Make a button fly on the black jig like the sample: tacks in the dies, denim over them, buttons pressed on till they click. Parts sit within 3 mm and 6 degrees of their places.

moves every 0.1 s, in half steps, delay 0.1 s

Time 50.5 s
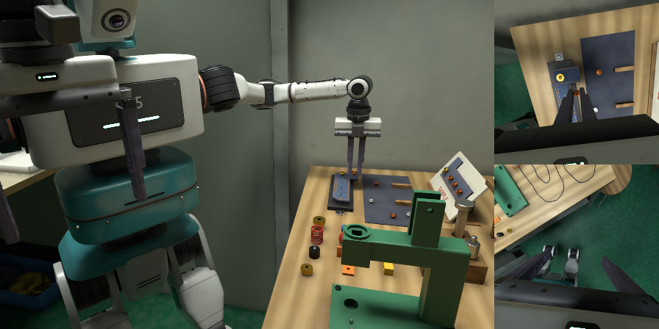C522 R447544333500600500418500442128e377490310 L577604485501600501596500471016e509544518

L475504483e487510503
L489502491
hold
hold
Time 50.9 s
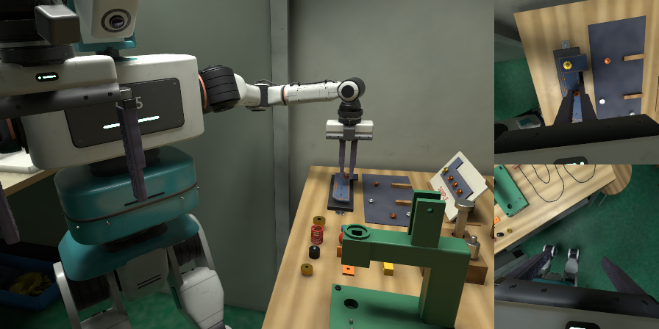C522 R447545333500600500418500442128e377491310 L570605481500600500596500471016e506546519

hold
hold
L492506509
L488510518
L489512517
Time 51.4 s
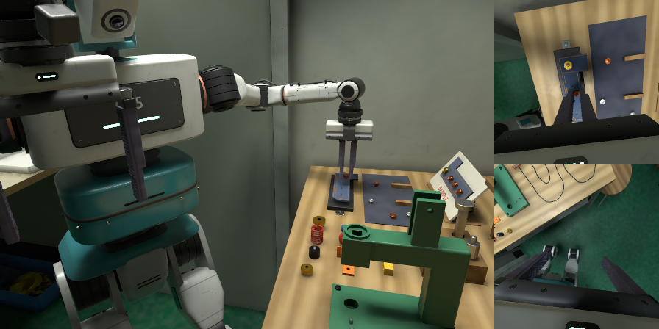C522 R447544333500600500418500442128e377491310 L570605482500600500596500471016e505546519

L494514511
L496516505500502500500
L499514502
L502510501
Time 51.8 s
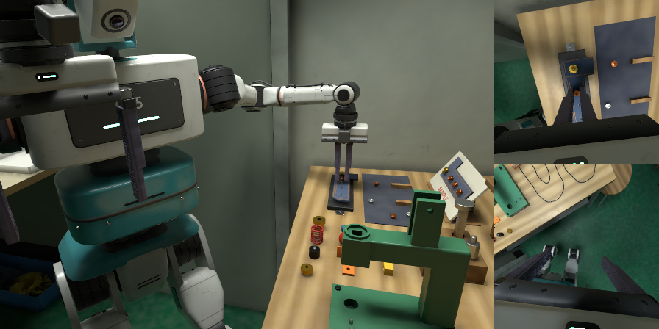C522 R447544333500600500418500442128e377491310 L568608484500600500596500471016e502546520

L500506500500500500510
L501504498500500500509
hold
L500502500
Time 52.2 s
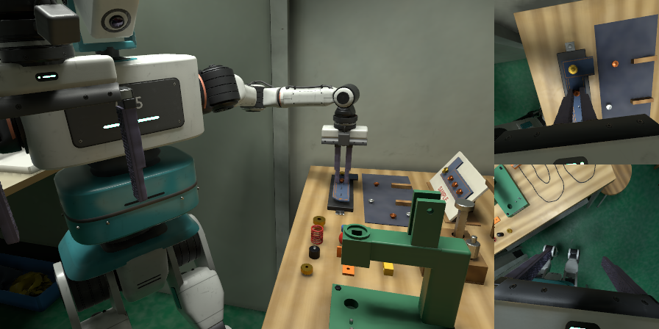C522 R447544333500600500418500442128e377491310 L568609484500600500596500471016e502546520

hold
hold
hold
hold
L500486500
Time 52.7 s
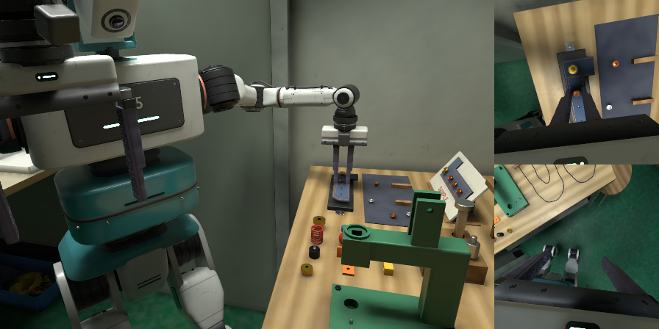C522 R447544333500600500418500442128e377491310 L568610484500600500596500471025e502546520

L504474501
L527478504e524472499
L551488507
L562500509
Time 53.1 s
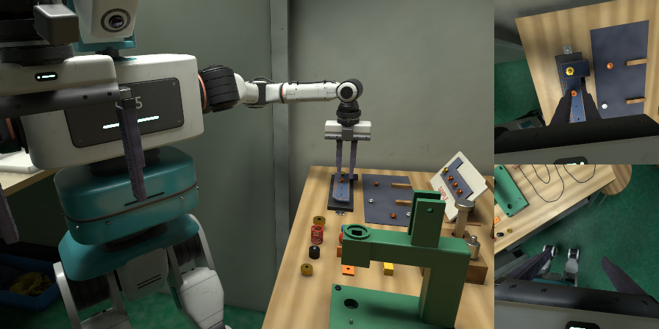C522 R447544333500600500418500442128e377491310 L572606485500600500596500471025e504543520

L564508510
L564512510
L564514510
L562516512e543498476
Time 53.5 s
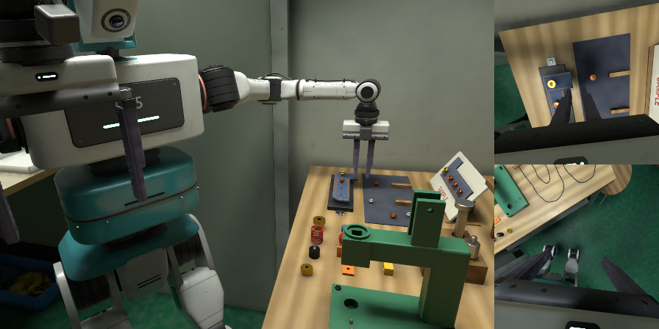C522 R447544333500600500418500442128e377491310 L586607487499600500596501471025e515540516

L558516511
L543514507
L527510504
L513504503
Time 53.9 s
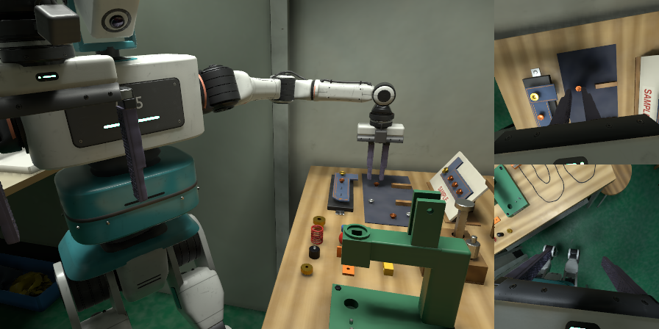C522 R447544333500600500418500442128e377491310 L597611489499600500596501471025e525539511

hold
hold
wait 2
L500516500
L501530498
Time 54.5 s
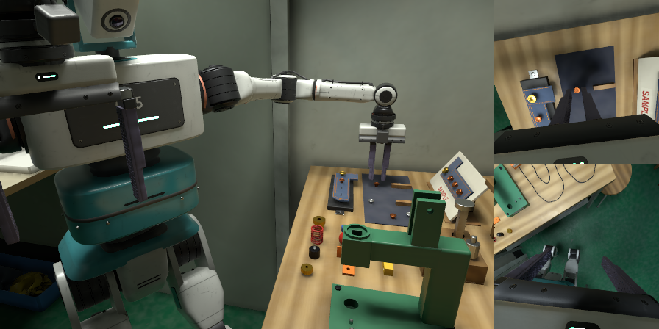C522 R447544333500600500418500442128e377491310 L598611489500600500596500471025e526538510

L501526498
L500516500
L500508500
hold
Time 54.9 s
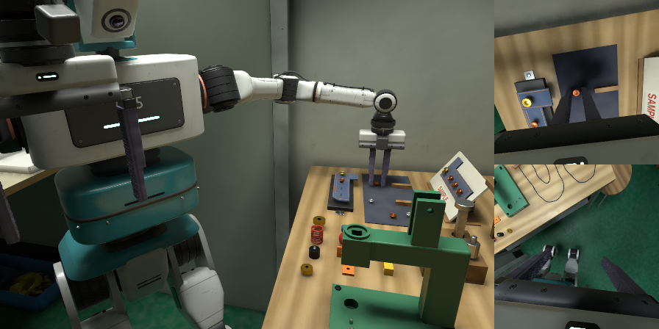C522 R447544333500600500418500442128e377491310 L598616489500600500596500471025e526538509

hold
L500500500500500500487
hold
hold
hold
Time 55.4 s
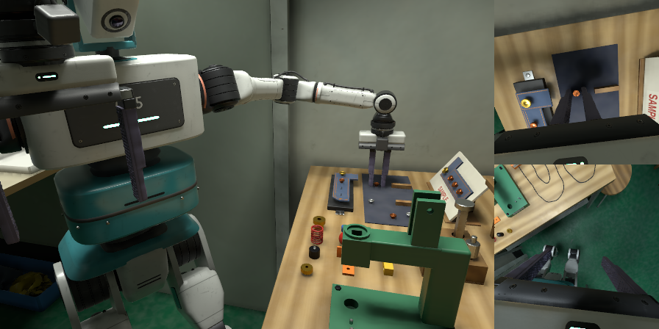C522 R447544333500600500418500442128e377491310 L598616489500600500596500471017e526538509

hold
L498500499500500500495
hold
L499500502
hold
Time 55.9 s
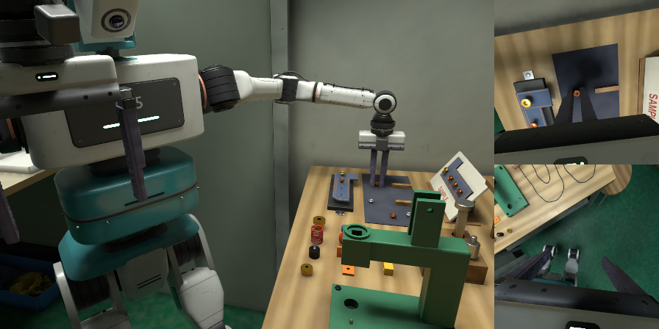C522 R447544333500600500418500442128e377491310 L598616489500600500596500471016e526538509

hold
hold
L500486500
L497470497
L480458486
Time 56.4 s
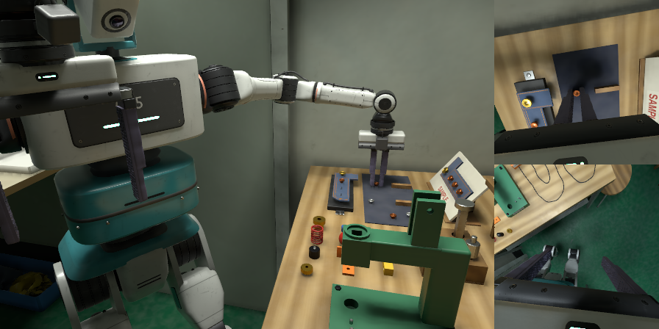C522 R447544333500600500418500442128e377491310 L598615489500600500596500471016e526538510

L459454474e469510519
L439462464
L427474456
L421486454
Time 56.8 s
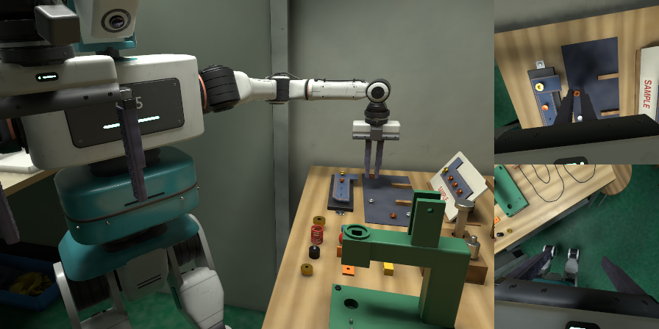C522 R447545333500600500418500442128e377491310 L590606484501600500596499471016e520540513

L422492453e463512517
L430498456e470514512
L441504462e474512510
L457506473e485504506
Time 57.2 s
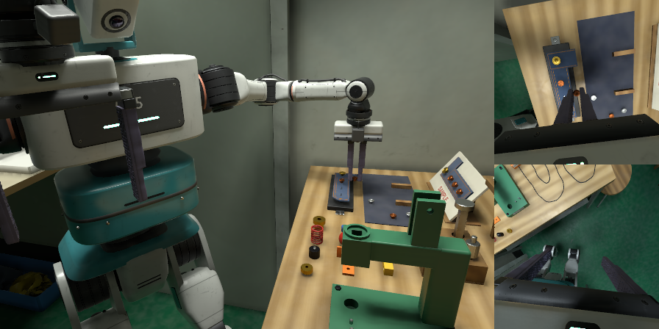C522 R447544333500600500418500442128e377491310 L574604474501600500596499471016e512541517

L474504484
L488502493
hold
hold
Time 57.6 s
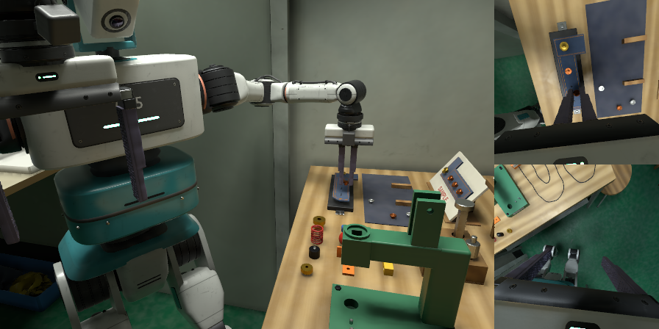C522 R447544333500600500418500442128e377491310 L567605470500600500596500471016e509542518

hold
hold
L494502511
L489506520
L489512517
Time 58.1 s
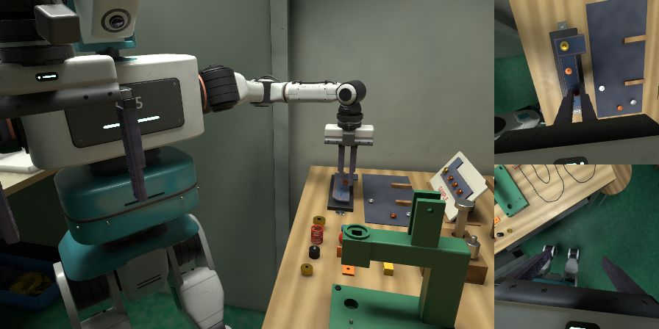C522 R447544333500600500418500442128e377491310 L567605471500600500596500471016e509542519

L494516511
L499516504
L499514502
L500510500
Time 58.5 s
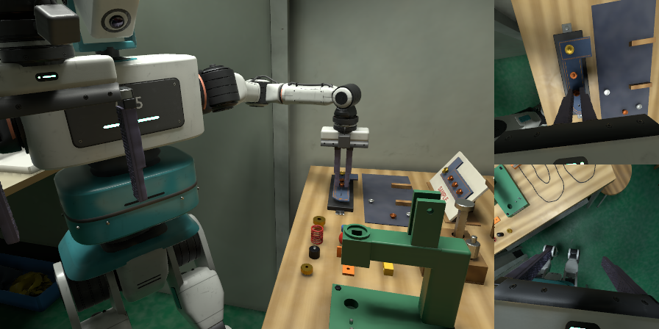C522 R447544333500600500418500442128e377491310 L565608474500600500596500471016e506542520

L500506500500498500510
L500504500500498500509
hold
hold
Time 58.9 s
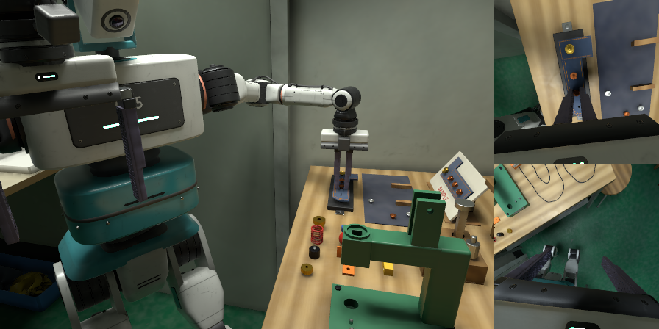C522 R447544333500600500418500442128e377491310 L565609474500600500596500471016e506542520

hold
hold
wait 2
L500486500e497506500
L504474495
